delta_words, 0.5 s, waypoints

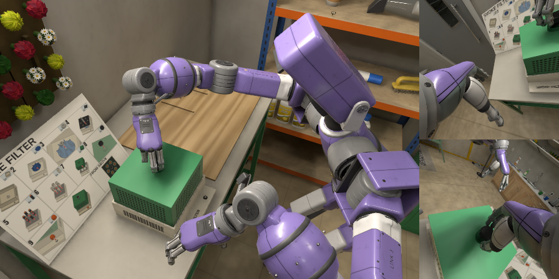R -128 670 566, 0 100 0, 23 0 -97, 44, tips 15 18 124, 24 76 125, 6 77 125, -10 40 66. L -3 680 314, 0 100 0, 99 0 12, 96, tips 15 12 123, 21 -106 124, 4 -106 125, -13 -107 122. Base. Camera 882, 3 72 70, 100 -4 0

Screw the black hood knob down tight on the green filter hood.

R near 1 cw 1 close 9t500505500i500495500m500495500r500500500 L away 1 B500500500
